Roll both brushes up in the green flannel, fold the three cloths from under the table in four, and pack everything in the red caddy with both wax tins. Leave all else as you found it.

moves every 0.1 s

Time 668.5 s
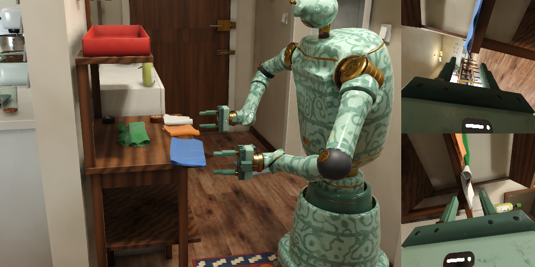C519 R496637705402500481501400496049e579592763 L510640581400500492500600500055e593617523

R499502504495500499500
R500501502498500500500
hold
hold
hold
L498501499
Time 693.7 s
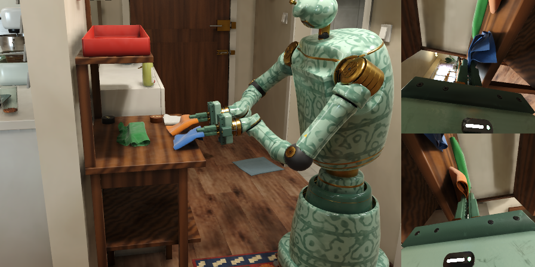C519 R486626670402509481491400498004e566611746 L495627625402508481508600502005e579630570

R499492499500500499500 L499492499500500498500
R500496499
R501499500500500499500 L500499500
hold
hold
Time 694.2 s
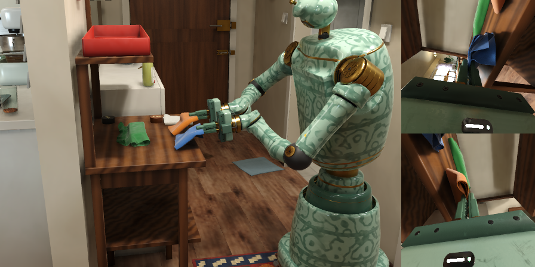C519 R486624670402510481490401498004e566610746 L495625625402510481510599502005e578629570

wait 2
R500498500 L501498500
R500493500e505497499 L501493499e506496504
R501488500e510495498 L501488499e512492507
R502484500500500501500e512491497 L501484500e513487508
R501481500e511488496 L501482500e512484508
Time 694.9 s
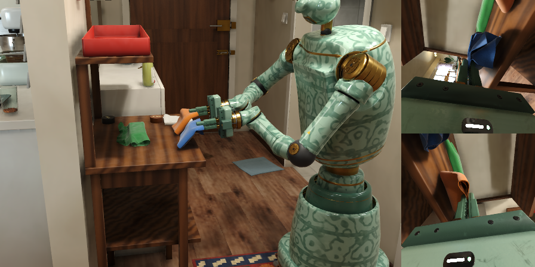C519 R486619670402510481490400498004e569609745 L495620625402510481510599502005e582627572

R500477500e510485496 L500477500e512481508
R501473500e510484497 L501473500e511479508
R501474500e509483497 L502473500500500501500e510479508
R500477500e507482497 L501477500e509478506
R500480500e507482497 L500480500e507477505
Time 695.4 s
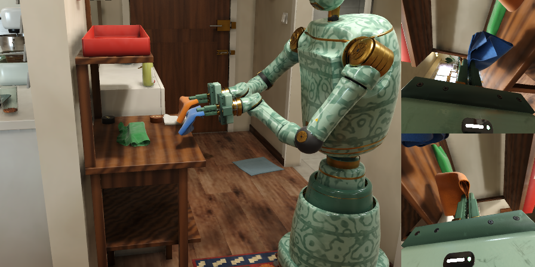C519 R486605670402510481491400498004e574600743 L495606625402509481509600502005e588616576

R501480500e507482497 L500480500e507477505
R501479500e507482497 L501479500e507478505
R500478500e506481497 L501478500e506478505
R500480500e505481497 L501480500e506478505
R501479500e505481497 L500480500e506478505
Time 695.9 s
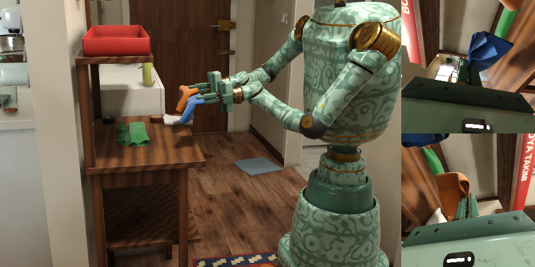C519 R486594670402510481491400498004e577591741 L495595625402509481509600502005e591604578

R501480500e506482497 L500480500e505478505
R500481500e505482497 L501480500e505478504
R500482500e505482497 L501481500e505478504
R500479500e505481497 L500480500e505478505
R501480500e505481497 L500480500e505477505
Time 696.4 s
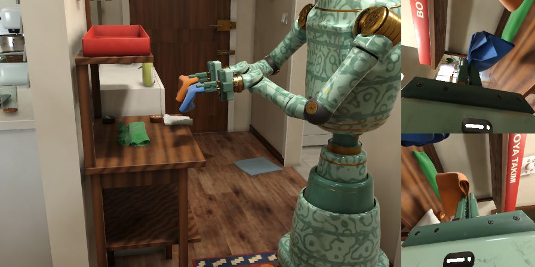C519 R486583670402510481491400498004e580582740 L495584625402509481509600502005e594593580

R501480500e504480497 L501480500e505477504
R500479500e504480497 L501479500e505477504
R500479500e504480497 L500479500e505477505
R501479500e504481497 L500479500e505477505
R501480500e504481497 L501480500500500499500e504478505
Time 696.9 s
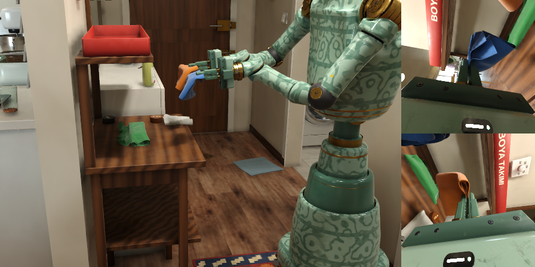C519 R486572670402510481491400498004e582571738 L495573625402509481509600502005e597581583

R500480500e504482496 L501480499e504478505
R500480500e504482496 L500480500e505478505
R500481500e504482496 L500481500e505478505
R501481500e504482496 L500480500e505478505
R501481500e505482496 L501481500e505479506
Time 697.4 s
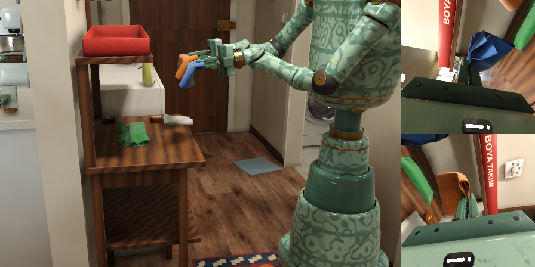C519 R486561670402510481490400498004e585562736 L495562625402510481510599502005e599569585

R500482500e505483495 L501482500e506479506
R500485500e506484494 L500485500e506479505
R500489500e506488495 L500489500e505483506
R500494500e505494495 L500495500e505491506
Re503500497 Le504498505
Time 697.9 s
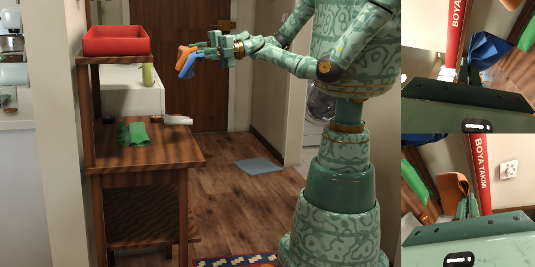C519 R486554670402510481490400498004e588556733 L495555625402510481510599502005e603561588

hold
hold
hold
hold
hold
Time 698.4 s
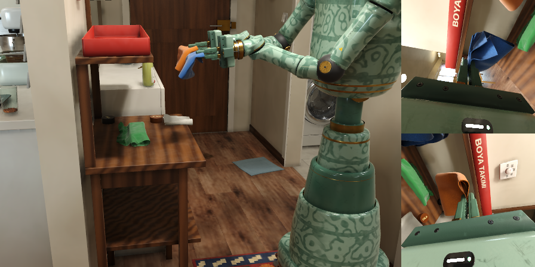C519 R486554670402510481490400498004e588556733 L495555625402510481510599502005e603561589

hold
hold
hold
hold
hold
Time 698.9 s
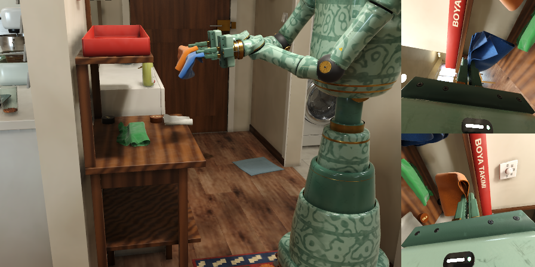C519 R486554670402510481490400498004e588556733 L495555625402510481510599502005e603561589

hold
hold
hold
hold
R501494498 L501493496
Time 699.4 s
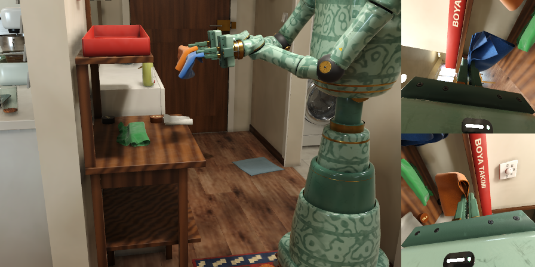C519 R486554670402510481490400498004e588556733 L495555625402510481510599502005e603561589

R501487496 L502485491
R502481493 L503479488
R502479492 L503477486500500501500
R502477491 L502475484
R501477490 L502474482
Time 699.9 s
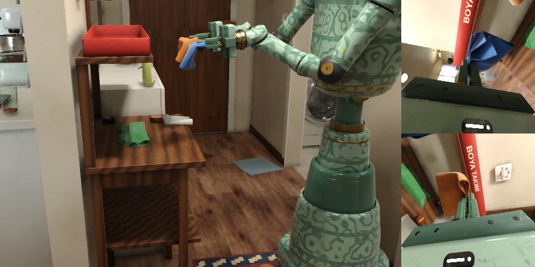C519 R486544666402510481490400498004e585555731 L496544618402510481510600502005e603561585

R501476488499500501500 L503473480500499501500
R502475487 L503472478
R502474485500500501500 L503473476
R502474484 L504473474500500501500
R502476482500500501500 L504475473500500502500e495497482
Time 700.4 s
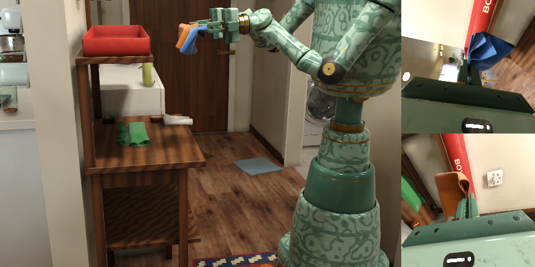C519 R487531659402509481492400498004e578554725 L497530607402509481509600502005e602561580

R502477481 L504477472
R502477480 L503478470
R503479480 L504479470
R503481479 L504481469
R503482478 L504483468
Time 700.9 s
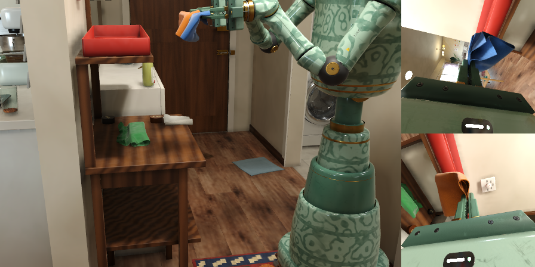C519 R488519649402508481492400498004e571554713 L499518592402508481508600502005e600559570

R502483476 L504484467
R502484476 L504486468
R502486476 L503487468
R502488477 L503489470
R502490478500499501500 L504491472
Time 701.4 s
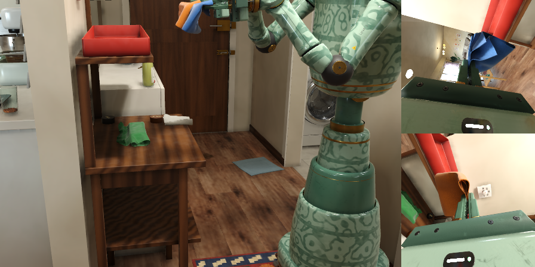C519 R488511636402508481492400498004e566551699 L500511575402508481507600502005e600557560

R502491479 L504493473
R501492482e493493483 L503494476
R501495484e494493485 L502495480
R501497491e496496490 L501498488
R501499497e498498495
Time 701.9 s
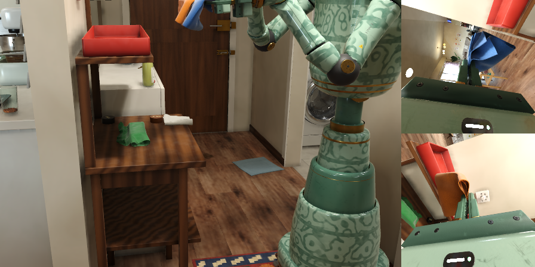C519 R489507628402507481493400498004e564549691 L501508564402508481507600502005e601556552

Re499499499
hold
hold
hold
hold
